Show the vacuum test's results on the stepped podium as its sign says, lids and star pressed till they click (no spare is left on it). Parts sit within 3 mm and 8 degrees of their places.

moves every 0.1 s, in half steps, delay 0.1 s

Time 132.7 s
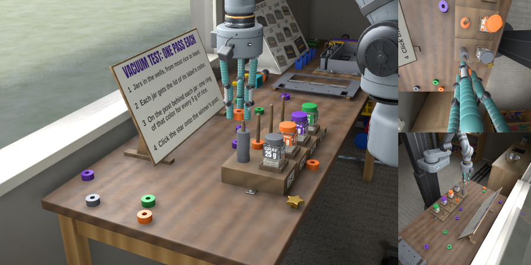C525 R521605502500600500594500533029e551495465

R547506595
R545514589
R541520580
R528526555
R515526526
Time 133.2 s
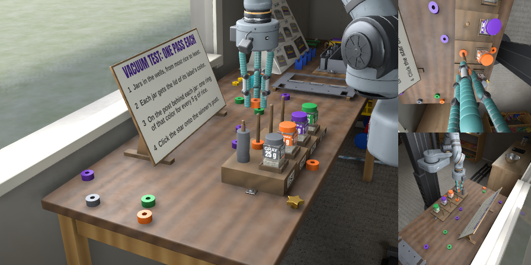C525 R533608526500600499594500533029e553498482

R503516507
hold
R499500498
hold
R500502500
R502510499
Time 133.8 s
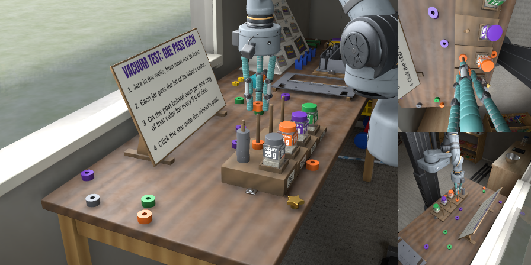C525 R534611527500600500594500533029e553500486

R502520499
R502524499
R500528500
R500548500
R501568502
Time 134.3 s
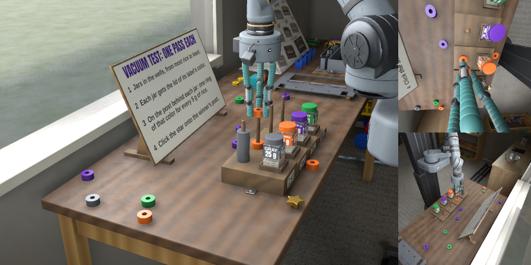C525 R534617527500600500594500533029e552502488

R501574502
R499566503
R498548501
R500526500
R501510502
